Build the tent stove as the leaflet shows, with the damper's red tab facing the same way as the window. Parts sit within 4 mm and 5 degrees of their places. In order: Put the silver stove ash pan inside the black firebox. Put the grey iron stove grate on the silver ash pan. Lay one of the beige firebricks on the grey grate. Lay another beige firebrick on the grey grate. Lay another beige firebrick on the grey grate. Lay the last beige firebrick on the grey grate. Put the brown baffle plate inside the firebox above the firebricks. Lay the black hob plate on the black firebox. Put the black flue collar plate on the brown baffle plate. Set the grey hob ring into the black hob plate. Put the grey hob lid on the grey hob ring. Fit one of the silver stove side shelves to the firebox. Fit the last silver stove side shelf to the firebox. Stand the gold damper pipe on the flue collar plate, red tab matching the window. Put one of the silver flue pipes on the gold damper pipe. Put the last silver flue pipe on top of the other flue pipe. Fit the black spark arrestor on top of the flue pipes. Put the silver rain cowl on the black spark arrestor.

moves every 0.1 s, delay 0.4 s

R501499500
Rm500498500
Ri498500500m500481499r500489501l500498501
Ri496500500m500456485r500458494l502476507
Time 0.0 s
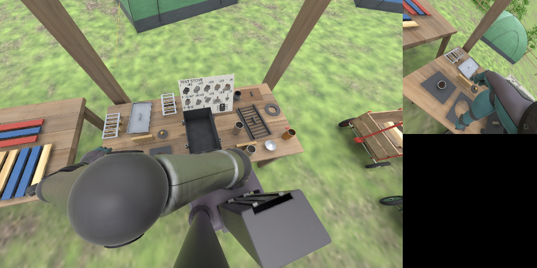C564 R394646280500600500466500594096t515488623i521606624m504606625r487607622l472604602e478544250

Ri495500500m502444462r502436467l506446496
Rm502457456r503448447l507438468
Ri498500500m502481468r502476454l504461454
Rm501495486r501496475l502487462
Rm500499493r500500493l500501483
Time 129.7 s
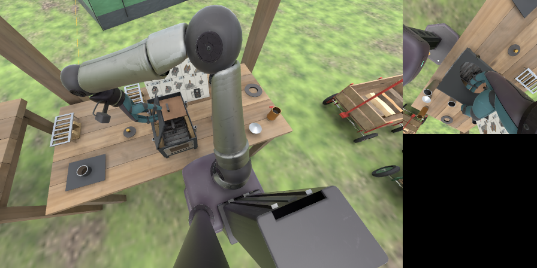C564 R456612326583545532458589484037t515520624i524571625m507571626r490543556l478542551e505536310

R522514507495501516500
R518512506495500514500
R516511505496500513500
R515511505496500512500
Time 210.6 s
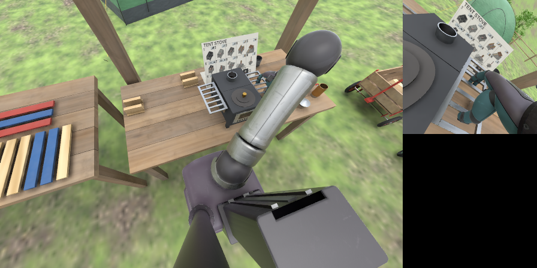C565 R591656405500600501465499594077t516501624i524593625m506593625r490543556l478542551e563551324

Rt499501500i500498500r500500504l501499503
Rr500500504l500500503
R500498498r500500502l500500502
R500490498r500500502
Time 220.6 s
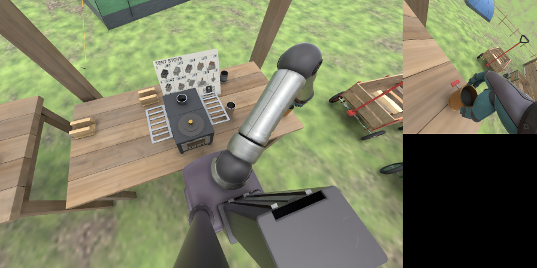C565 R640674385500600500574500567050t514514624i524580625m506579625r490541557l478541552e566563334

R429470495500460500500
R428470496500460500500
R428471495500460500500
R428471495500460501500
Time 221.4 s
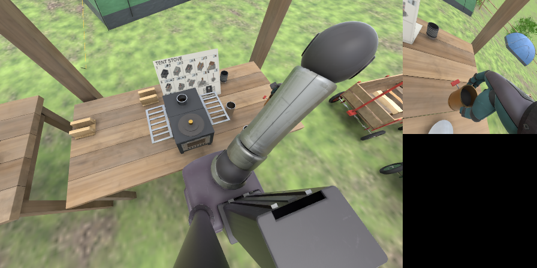C564 R602653382501600500511500599050t516514624i524580625m506579625r489542556l478542551e561540309

R429472495500460501500
R429472495500460501500
R428471495499460501500
R428472495499460501500
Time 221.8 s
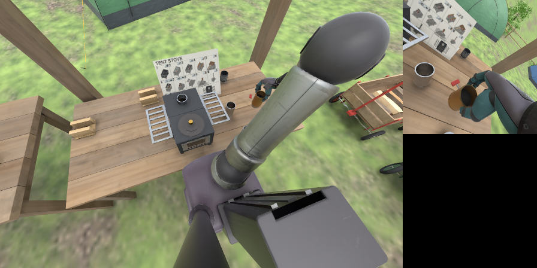C564 R579644381501600500467500594050t516514624i524580625m506579625r489542556l478542551e555535302

R428473495499460500500
R428475495500460500500
R428477495500459501500
R427479495500459501500
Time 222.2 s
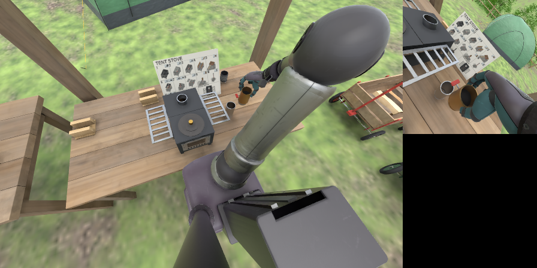C564 R556635379501600500429500571050t516514624i524580625m506579625r489542556l478542551e548531299

R427481495499459501500
R427482495499459500500
R427483495500459500500
R427483494500459501500
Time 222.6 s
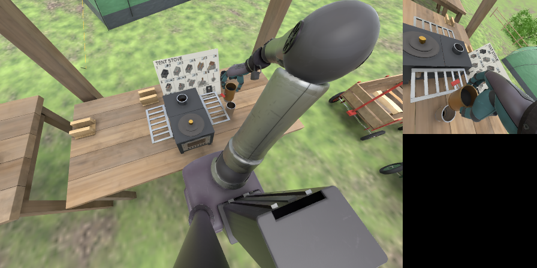C564 R533628378501600500405501533050t516514624i524580625m506579625r489542556l478542551e544530298

R426484494500459501500
R426486494500459501500
R426489495500458500500t501530493i498484498r500501500e478518540
R431493495500461500500
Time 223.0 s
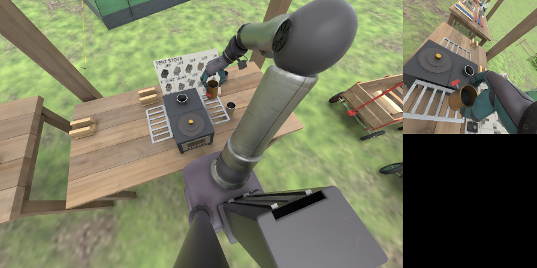C564 R507621376501600500402501481050t516514624i524580625m506579625r489542556l478542551e541532305

R440496495500466500500
R456498496500476500500
R475499497500486501500
hold
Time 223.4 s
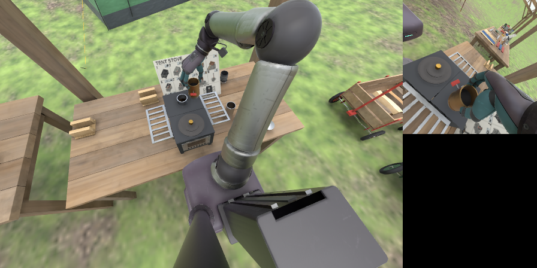C565 R483618374501600500421501439050t515514624i524580625m506579625r490543556l478542551e535537317

R497499499
hold
hold
hold
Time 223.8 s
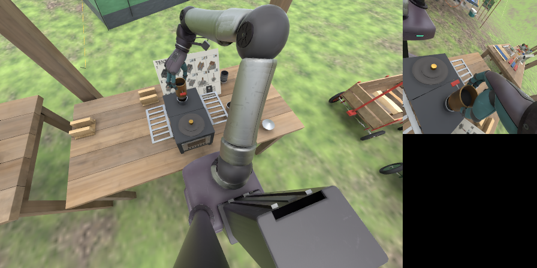C565 R472617373500600500435501424050t515514624i524580625m506579625r490543556l478542551e530540323

hold
R502499499
R503499500t503530493
hold
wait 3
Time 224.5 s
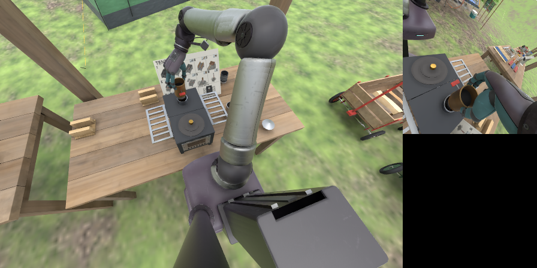C565 R471617373500600500436500423050t515514624i524580625m506579625r490543556l478542551e530541324

R501500500499501499500
R501502500498501498500
R501508500
R501513500
R501516500
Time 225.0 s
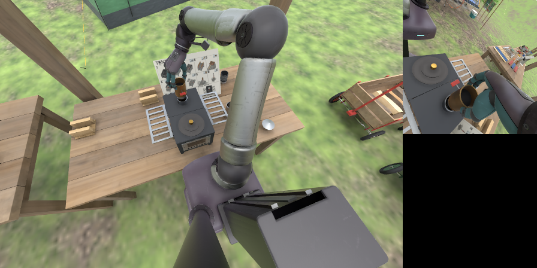C565 R472617373500600500436500423050t515514624i524580625m506579625r490543556l478542551e530541324

R501515499
R501511499
hold
hold
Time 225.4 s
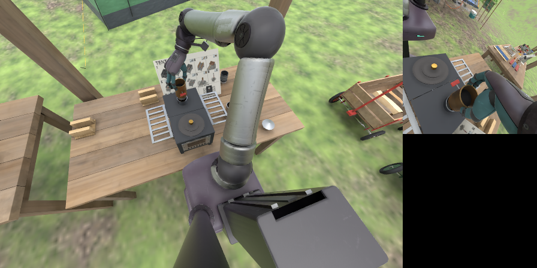C565 R472620373502600499435500424050t515514624i524580625m506579625r490543556l478542551e529542325

hold
hold
R500502499
R500504499t504530493
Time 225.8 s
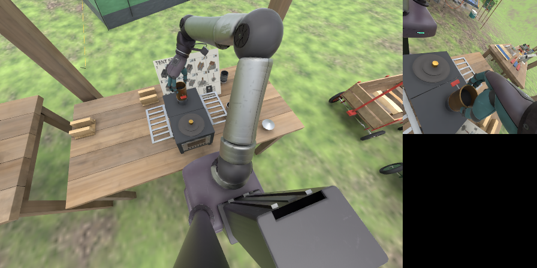C565 R472624373502600499435500424050t515514624i524580625m506579625r490543556l478542551e530543327

R499507499
R500508499t503523496i498488499m500489498
Rt500508499i499496499m500496499
Rt499499500i500501500m500501500
Rt499497500i500503500m500503500
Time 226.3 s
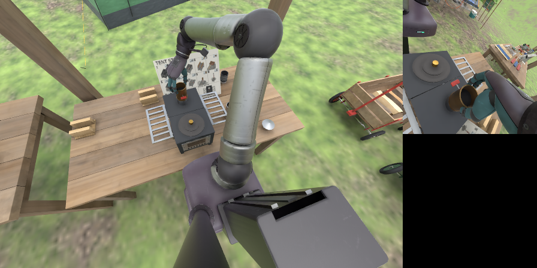C565 R472625373502600499435500424050t515514624i524580625m506579625r490543556l478542551e529543327

Rt499496500i500505500m500505500
R500499499t499491500i500509500m500510500r500498503l500498503
Rt500493500i500505500m500506500r500499503l500499503
Rt500496500r500498507l501498506
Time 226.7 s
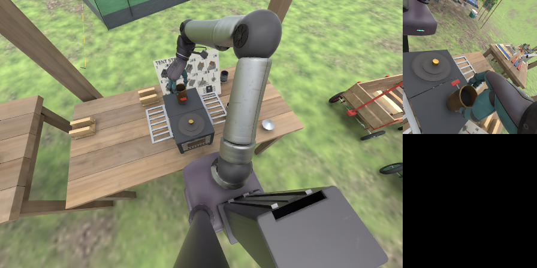C565 R472627373502600499435500424054t516512624i524581625m506580625r490543556l478542551e529544328

Rr500500504l501499503
Rt500501500r500499503l501498504
Rr500500502l501499503
Rr500500502
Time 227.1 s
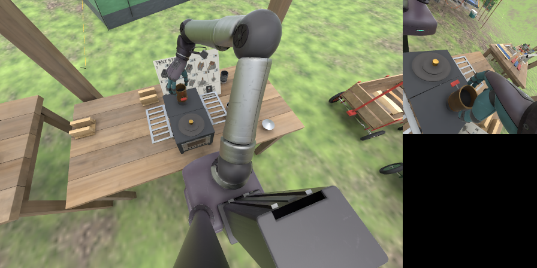C565 R472627373502600499435500424069t515505624i524589626m506588625r490542559l478541553e529544328

R501497499r500500502
R501487499r500500502l500500501
R504475499
R518471500r500499501
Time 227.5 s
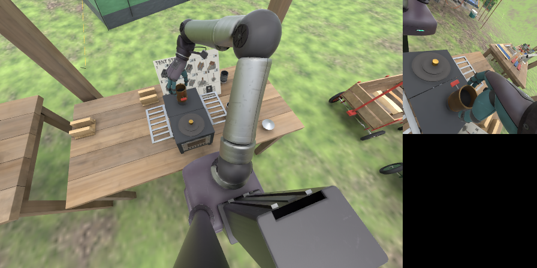C565 R472627373502600499435500424068t515505624i524588626m506588625r490541564l479539558e529544328

R535474501
R552487503
R561499504500500501500
R565513504
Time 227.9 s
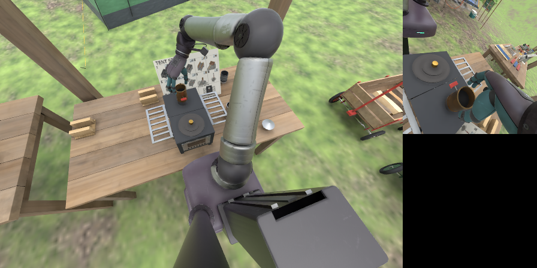C565 R472622373502600499435500424068t515505624i524588626m506588625r490541566l479539559e530543327

R565521504
R563528503
R560532503
R559535503501499500500
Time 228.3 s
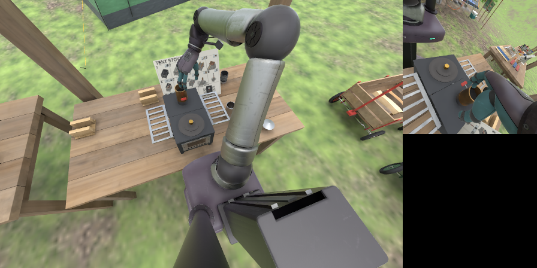C565 R488619375501600499435500424068t515505624i524588626m506588625r490540566l479539559e535540322

R558537503
R558537503
R558537503
R558537503
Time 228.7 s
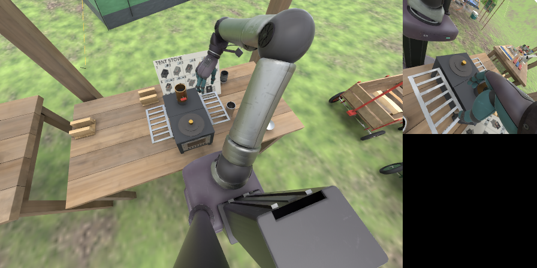C565 R508628377500600499435499424068t515505624i524588626m506588625r490540566l479539559e542541322

R557536503
R551533503
R543527502
R528518501501500500500
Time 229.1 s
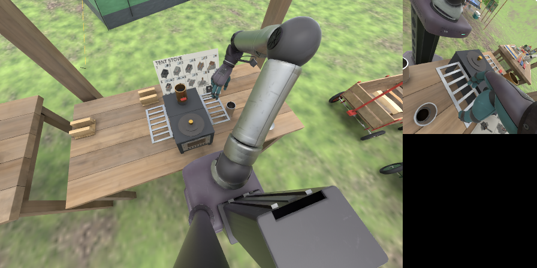C565 R529641378500600499436500424068t515505624i524588626m506588625r490540566l479539559e551547326

hold
hold
hold
hold
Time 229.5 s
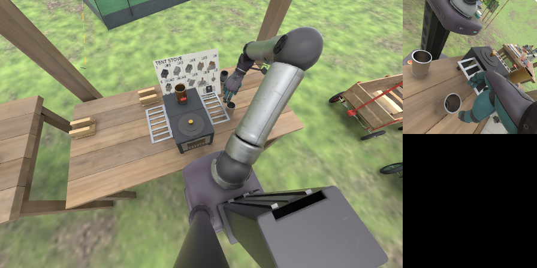C565 R542650380500600499436500424068t515505624i524588626m506588625r490540566l479539559e556552329

hold
hold
R498499498
hold
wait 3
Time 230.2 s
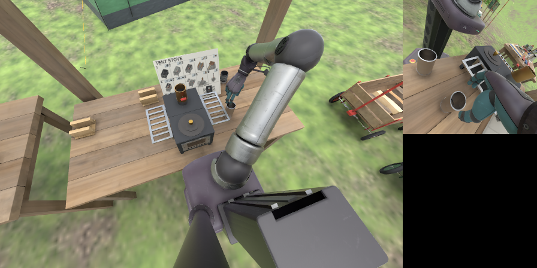C565 R545652380500600500436500424068t515505624i524588626m506588625r490540566l479539559e558553329

R500508500
R500518500500499500500
R500529500
R500534500
R500532499
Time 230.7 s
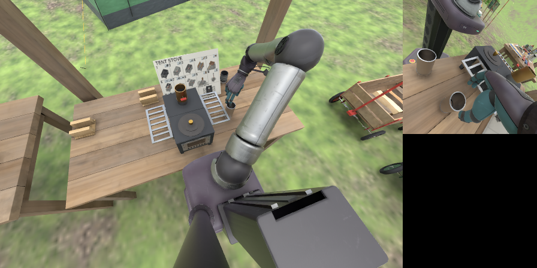C565 R544652380500600500436500424068t515505624i524588626m506588625r490540566l479539559e558553329

R500529499e501513512
R500523499
R500518499
R500511499
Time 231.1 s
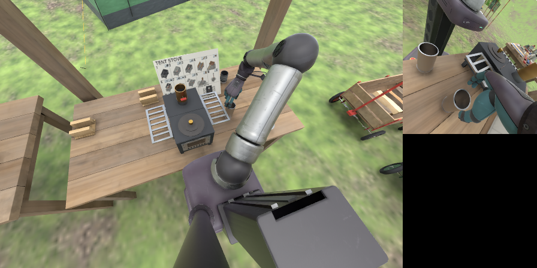C565 R544661380500600500436500423068t515505624i524588626m506588625r490540566l479539559e559556332

hold
hold
hold
hold
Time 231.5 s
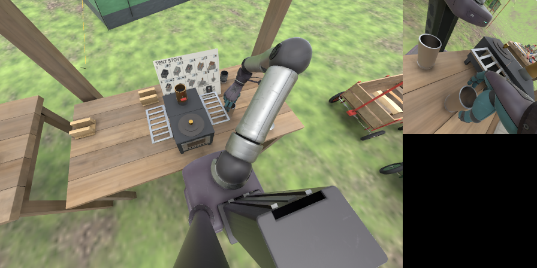C565 R544669380500600500436500423068t515505624i524588626m506588625r490540566l479539559e560561336

Rt500505500i500496500m500495500
hold
Rt500505500i500496500m500495500
Rt500504500i500495500m500495500
Rt500504500m500495500
Rt500504500i500495500m500495500
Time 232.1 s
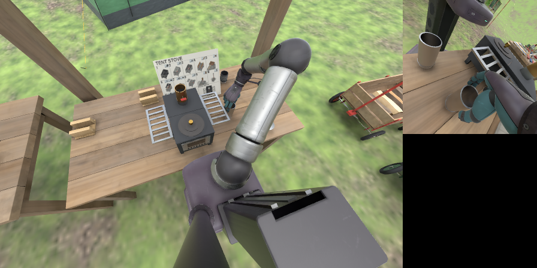C565 R544669380500600500436500423067t515506624i524587626m506587625r490540566l479539559e560561336

Rt500499500i500495500m500500499
Ri500495500m500501500
Rt501510499m500495499r500500499
Rt502523497i499492499m500489498r500500497l501501498
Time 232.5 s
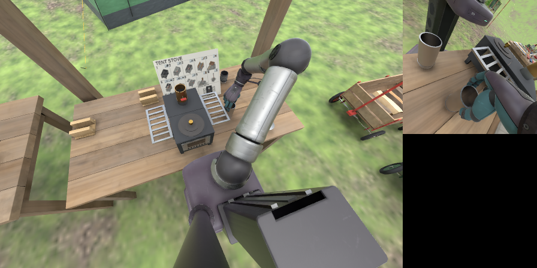C565 R544669380500600500436500423055t515511624i524581626m506581625r490540566l479539559e560561336

Rt502532494i498488498m500485497
Ri498487498r500500497l501500497
Rt502530493i498484497m500484496r500500497l501500497
hold
Rr500500497l500500498
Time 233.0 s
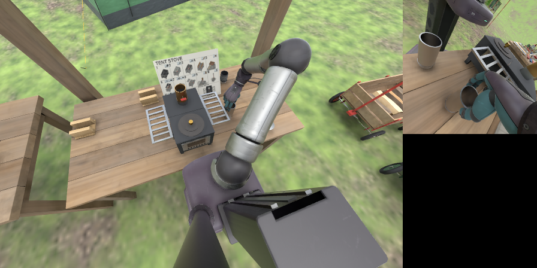C565 R544669380500600500436500423052t515512624i524579626m506579625r490540565l479539559e560561336

Rr500501497l500500498
hold
Rr500501497l500501498
hold
hold
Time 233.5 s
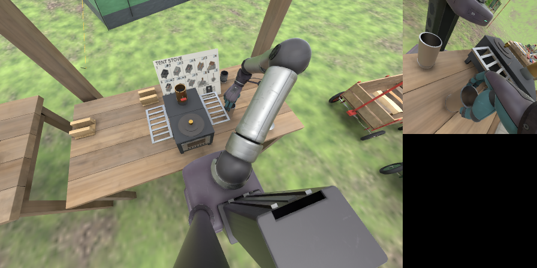C565 R544669380500600500436500423050t515514624i524578626m506579625r490540561l479539555e560561336

R500491499r500501499l500501499
R500477499
R498459499
R497442499r499501499l500501499
R494432498
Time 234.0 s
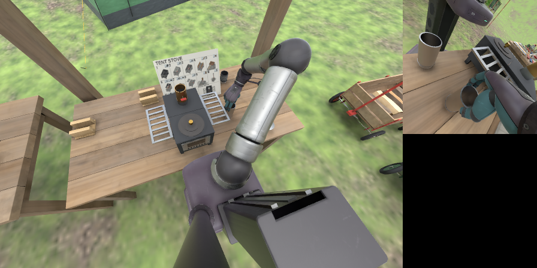C565 R544669380500600500436500423050t515514624i524578626m506579625r490541557l479540552e560561336

R493426498
R490425498
R488425498
R481428497
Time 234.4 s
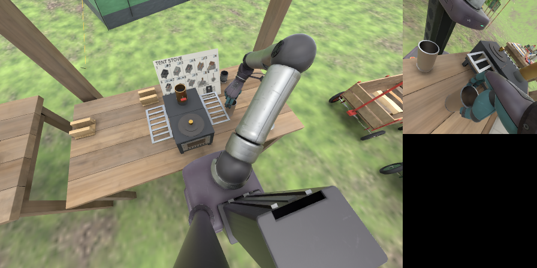C565 R544659380500600500436500423050t515514624i524578626m506579625r490542556l478541551e558556332

R472432496
R460439495
R449447495
R442453494
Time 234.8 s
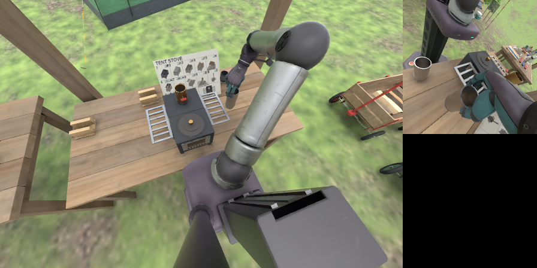C565 R541632380500600500436500423050t515514624i524578626m506579625r490542556l478542551e553544322

R438457494
R437459494
R437459493
R437460493
